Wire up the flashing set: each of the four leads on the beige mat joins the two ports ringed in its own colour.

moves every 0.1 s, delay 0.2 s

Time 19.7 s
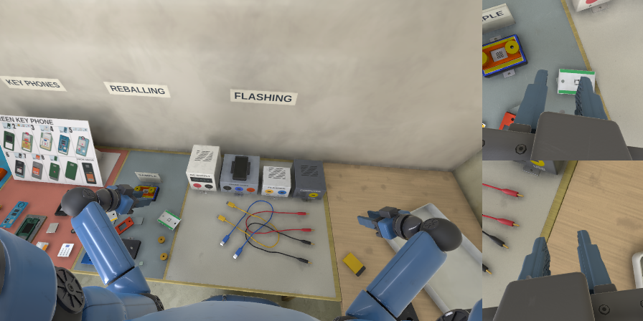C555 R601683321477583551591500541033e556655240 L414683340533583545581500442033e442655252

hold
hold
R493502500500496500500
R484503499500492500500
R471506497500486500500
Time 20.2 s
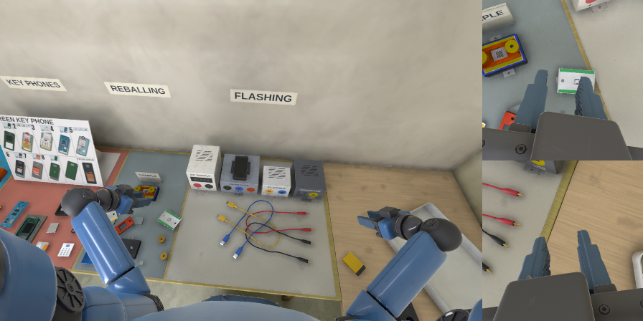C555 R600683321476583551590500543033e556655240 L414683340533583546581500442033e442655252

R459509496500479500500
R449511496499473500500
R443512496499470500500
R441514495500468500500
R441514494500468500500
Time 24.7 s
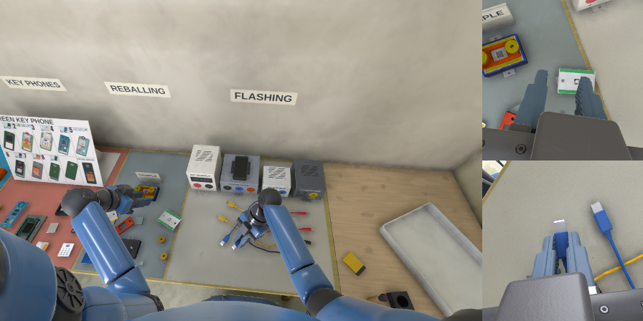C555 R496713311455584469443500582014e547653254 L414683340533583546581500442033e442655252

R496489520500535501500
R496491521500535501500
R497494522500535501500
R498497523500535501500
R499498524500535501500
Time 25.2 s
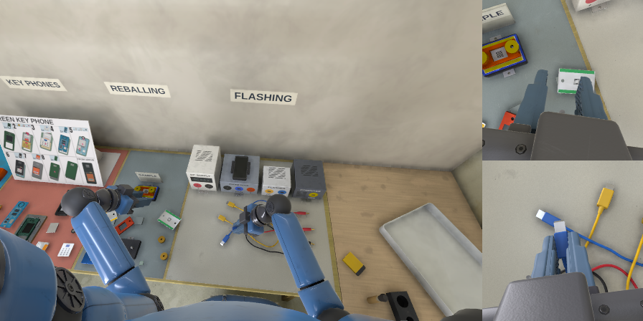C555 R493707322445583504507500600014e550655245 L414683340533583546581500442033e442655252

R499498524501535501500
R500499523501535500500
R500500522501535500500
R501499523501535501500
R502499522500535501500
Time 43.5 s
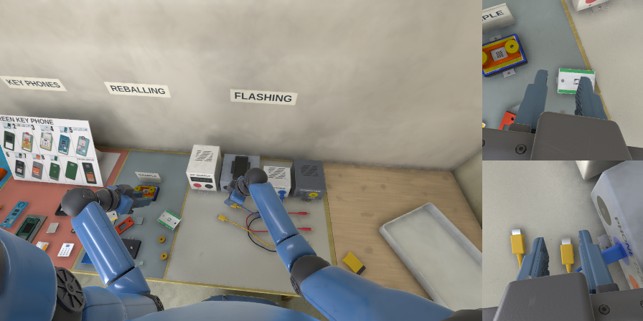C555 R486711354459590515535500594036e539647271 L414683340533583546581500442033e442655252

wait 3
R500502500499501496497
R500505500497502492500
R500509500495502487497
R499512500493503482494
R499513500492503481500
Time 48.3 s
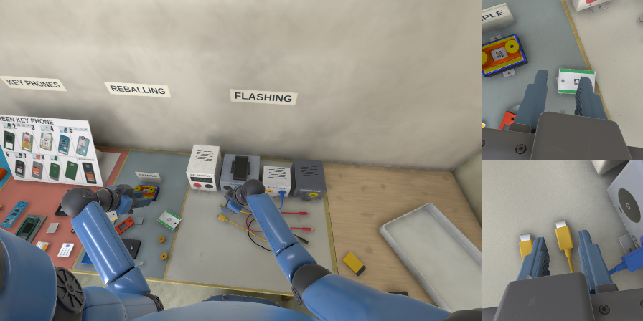C555 R483718350456588519539500592035e540649267 L414683340533583546581500442033e442655252

R498511502501496502500
R498510500500498501500
R499506500500499500465
R500502499500500500500
hold
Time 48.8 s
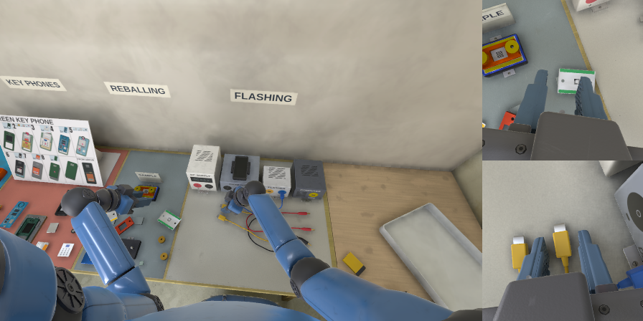C555 R482723350453587517533500594035e539648270 L414683340533583546581500442033e442655252

R500501500
hold
hold
hold
hold
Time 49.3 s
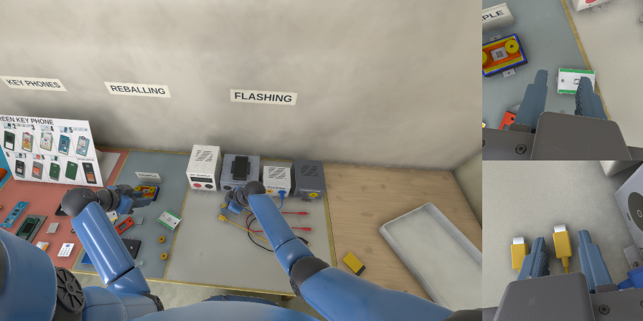C555 R482723351453587517534500594035e539648270 L414683340533583546581500442033e442655252

R500501500
hold
hold
R501497502
R501492501
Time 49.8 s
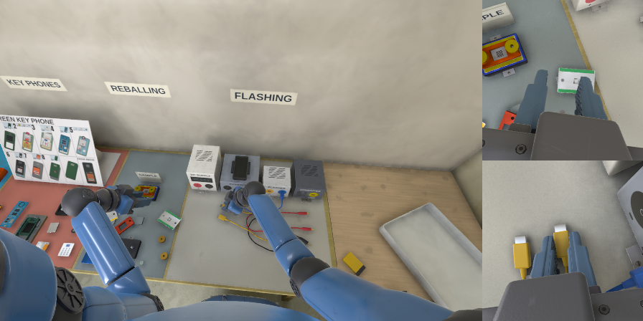C555 R482723350453587517534500594016e539648270 L414683340533583546581500442033e442655252

R502484500500502500500
R505476499500504500500
R510469499500510500500
R515466500500518501500
R523469501501526501500
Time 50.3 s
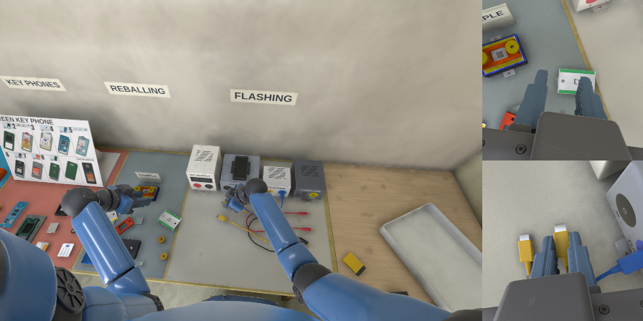C555 R485713350455587521542500591016e541650265 L414683340533583546581500442033e442655252

R531473501501531501500
R538481500501534501500
R542489499501536501500
R546496499501536500500
R548501499501535500500
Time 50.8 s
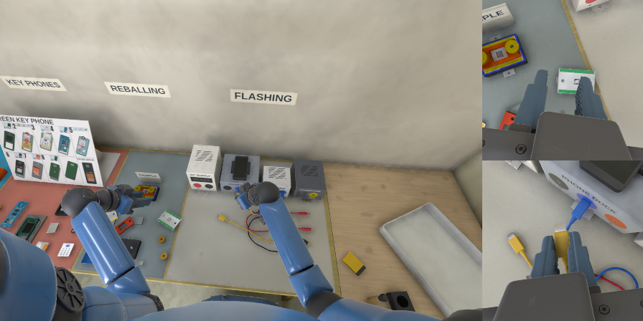C555 R502700350473585544585500552016e548654250 L414683340533583546581500442033e442655252

R544506501501533500500
R539509504501529500500
R529511506501522500500
R518513507501515500500
R509510507500508500500
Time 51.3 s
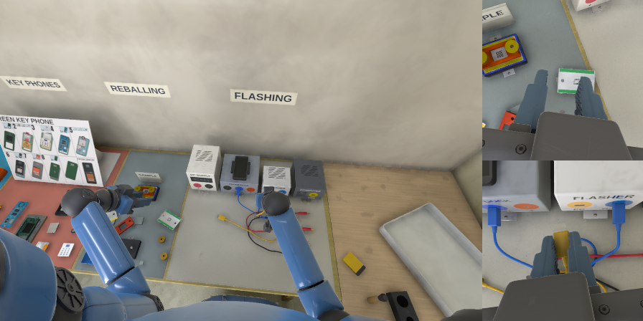C555 R525703351501584554600500498016e550655244 L414683340533583546581500442033e442655252

R503506505500503500500
R501503502500501499500
hold
hold
hold
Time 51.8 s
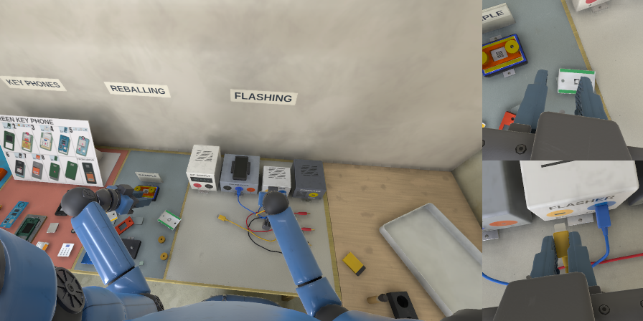C555 R527706353506584554600499490016e550654246 L414683340533583546581500442033e442655252

hold
R500504501
R500509502
R500514503500501501500
R500517503
R500513505
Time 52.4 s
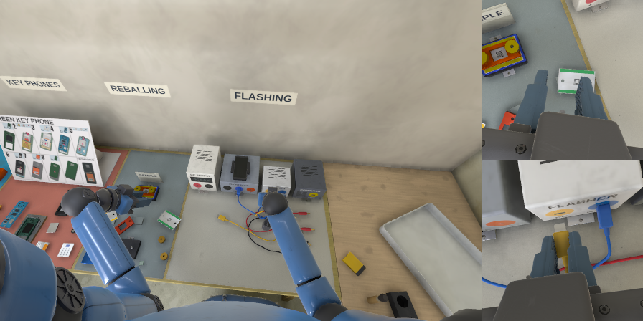C555 R527709354506584554600500490016e549654247 L414683340533583546581500442033e442655252

R500507506
R501502506
R501500506
R501499507
R501500508
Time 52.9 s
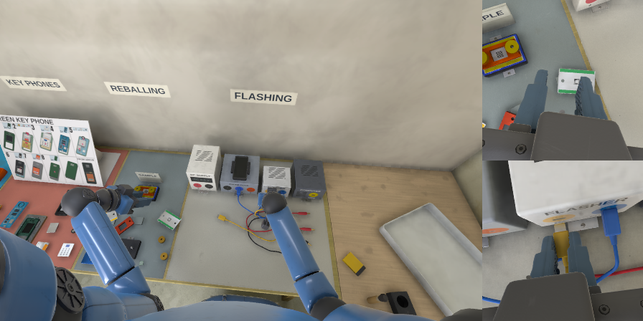C555 R528714357505584553599500489016e549654250 L414683340533583546581500442033e442655252

R501499510
R501499511501500499500
R501499513502500499500
R501499512503500500500
hold
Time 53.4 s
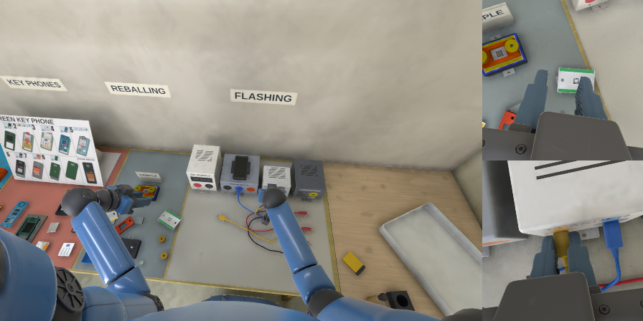C555 R528714361506585553599499489016e548653255 L414683341533583546581500442033e442655253

R501499512
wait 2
R501499516
R501499520504500500500
R501499517504500500500
R501499512503500500500
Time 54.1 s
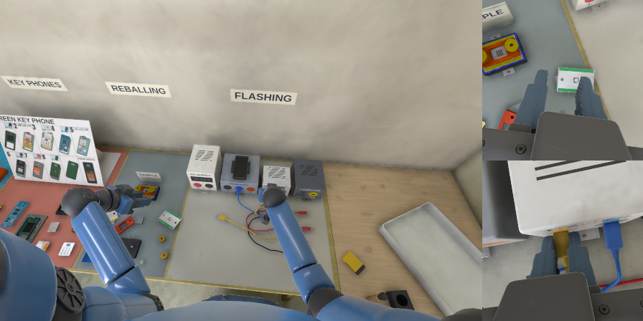C555 R528715362506585553599500489016e548653256 L414682341533583546581500442033e442655254

R500499505501500500500
R499500499
R499500498501500500500
hold
hold
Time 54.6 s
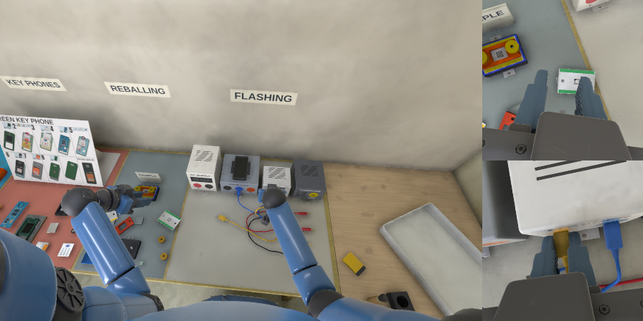C555 R528714360506585553599500489016e548653253 L414683340533583546581500442033e442655252

R499499499500500500512
hold
hold
hold
R500500499
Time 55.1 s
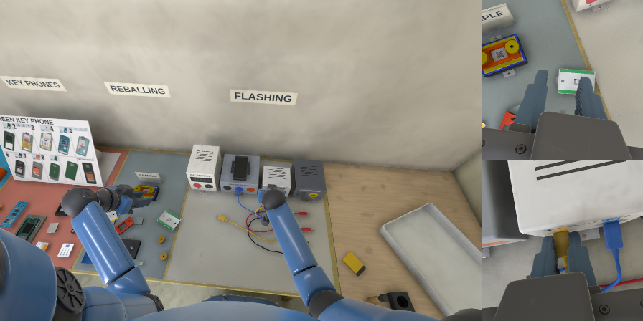C555 R528714360506584554599500489026e548653253 L414683340533583546581500442033e442655252

hold
R500498499
R500494497
R501490494500502500500
R504486491500505500500
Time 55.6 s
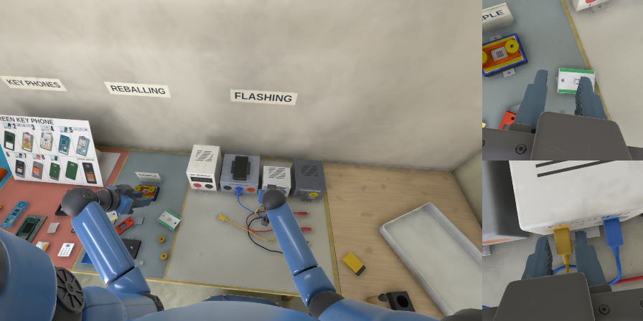C555 R528714359506584553599500489028e548654252 L414683340533583546581500442033e442655252

R511486488500512500500
R518488486500520500500
R524492485501527500500
R530497485501532499500
R532500485500535499500
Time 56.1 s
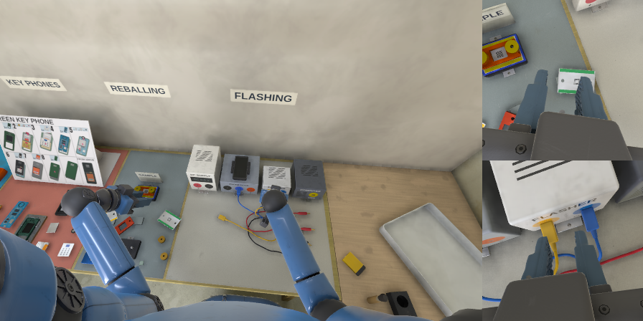C555 R534707353518584551594500466028e549654248 L414683340533583546581500442033e442655252

R532500485501537499500
R530503486501537499500
R527507487500536499500
R523511490500534499503
R518515494501531499500
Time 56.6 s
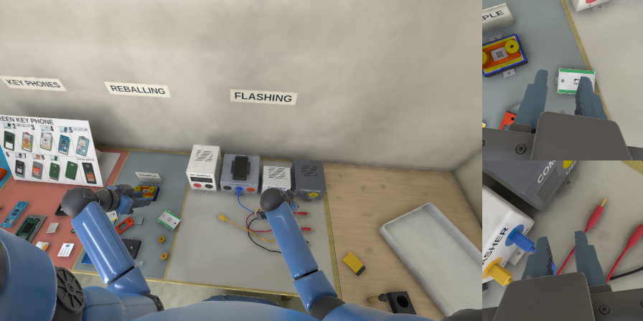C555 R549707346545583532558500418028e548654251 L414683340533583546581500442033e442655252

R512514496500524500500
R507510498500516500500
R503506499500508500500
R501502499500503500500
hold
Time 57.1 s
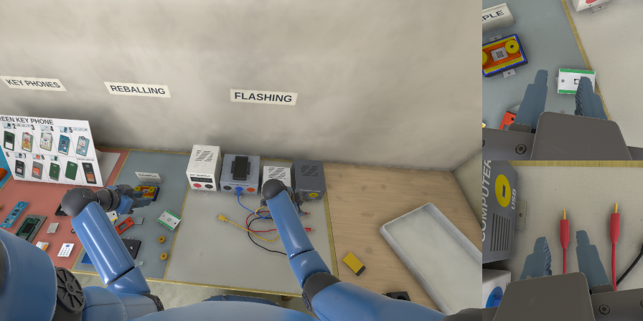C555 R558714342556583506510500401031e546651263 L414683340533583546581500442033e442655252

hold
R500500500
R501502500500501500500
R504504501500503500500
R507508501500505500500
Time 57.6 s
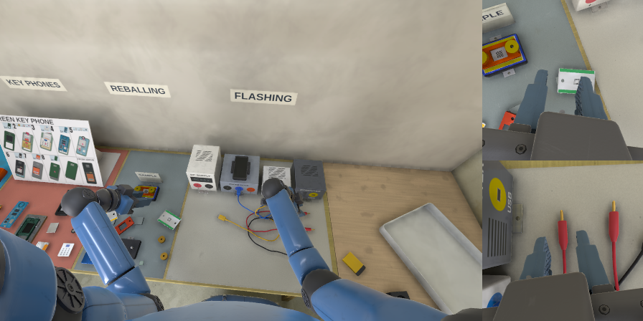C555 R558715342556583504507500400031e546651264 L414683340533583546581500442033e442655252

R509512501500506500500
R508512501500506500500
R505511501
R502509500
R501506499
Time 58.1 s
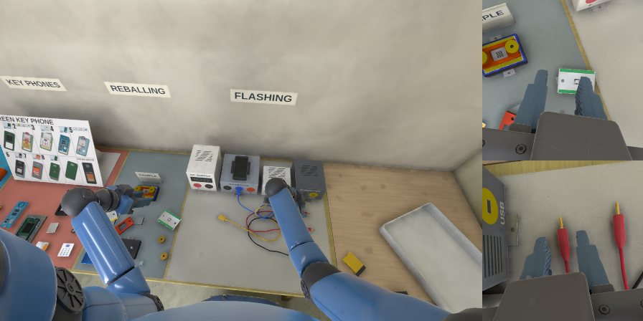C555 R562720343557582499498500400031e546649268 L414683340533583546581500442033e442655252

R500503500500500500469
R500501500
hold
hold
hold
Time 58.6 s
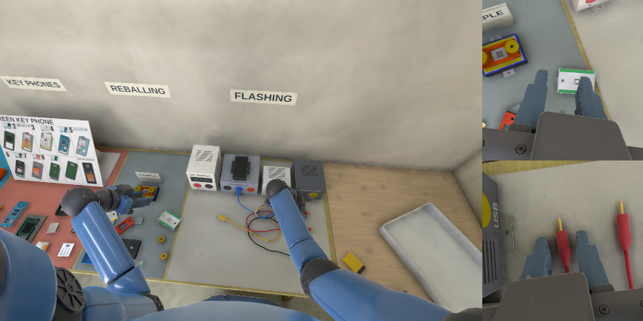C555 R562723343557582499497500400021e546649270 L414683340533583546581500442033e442655252

hold
R500498499
R500495499
R498488500
R497480501501498500500
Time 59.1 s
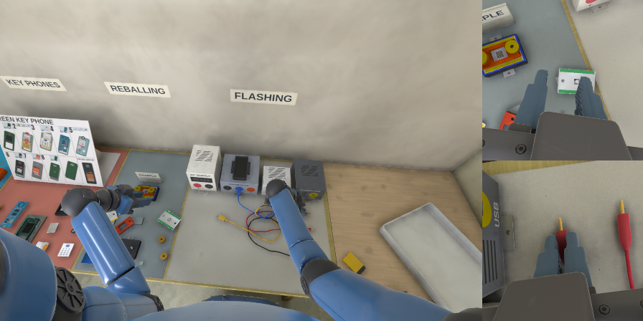C555 R562723342557582498497500400010e546649269 L414683340533583546581500442033e442655252

R493473501500493500500
R489468502500487500500
R482467504500481500500
R474470504500474499500
R467476505500469499500
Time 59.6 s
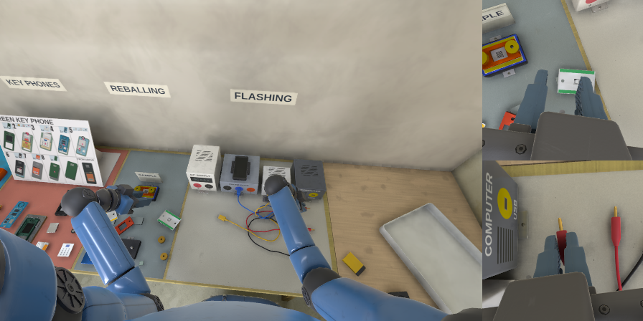C555 R559711343556583505508500400010e546651263 L414683340533583546581500442033e442655252

R461484506500467500500
R456492506500466500500
R453498505500466500500
R451501505500466500500
R450502506500467501500
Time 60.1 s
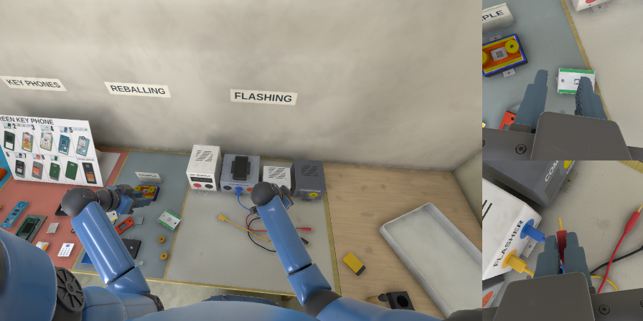C555 R540699346545582535562500421010e546653253 L414683340533583546581500442033e442655252

R453504506499469501500
R458507508500471500500
R467511510500476500500
R479513510500482501500
R489511509500489501500
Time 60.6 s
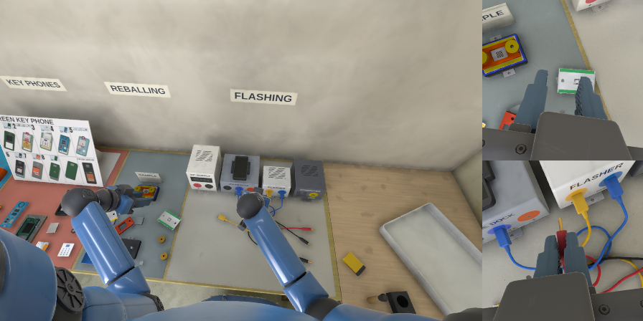C555 R512702350515582555597499476010e545654250 L414683340533583546581500442033e442655252

R496508506500495501500
R500504503
R501501501
R500500500
hold
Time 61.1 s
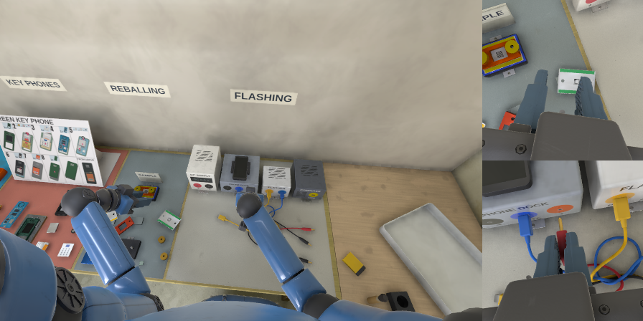C555 R508706354505582556600500490010e544653251 L414683340533583546581500442033e442655252

hold
R500505501
R500511502500499500500
R501515503
R501517504501499500500
R501513506
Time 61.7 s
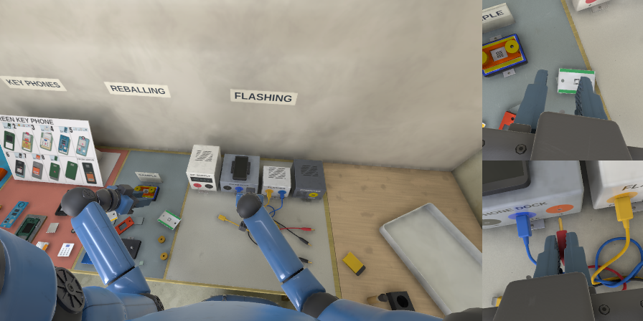C555 R508709354505582556600500491010e544653252 L414683340533583546581500442033e442655252

R501506507
R500502508
R500500508
R501500508
R501499510
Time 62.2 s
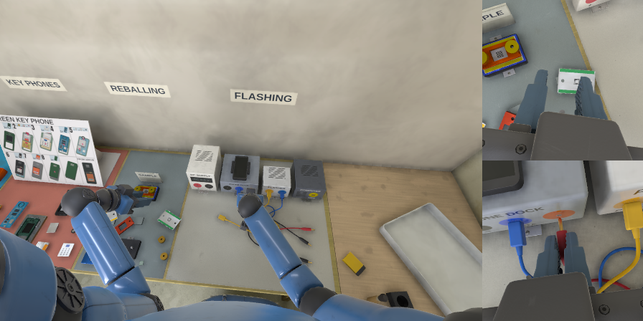C555 R508714358505582557600500492010e543652256 L414683340533583546581500442033e442655252

R502500515502500499500
R502500516
R501500514502500500500
R501500514
R501500513
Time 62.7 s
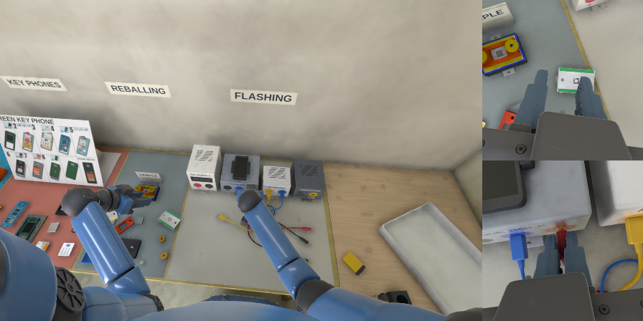C555 R509714363505582557600499492010e542652260 L414683341533583546581500442033e442655253

hold
hold
R502500518504500500500
R502500521
R502500518
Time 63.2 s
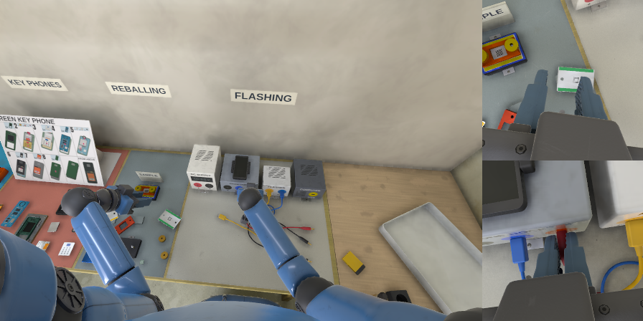C555 R509714364505582557600500492010e541651262 L414682341533583546581500442033e442655254

R501500513503500500500
R500500506502500500500
R500501499501500500500
R500501498
hold
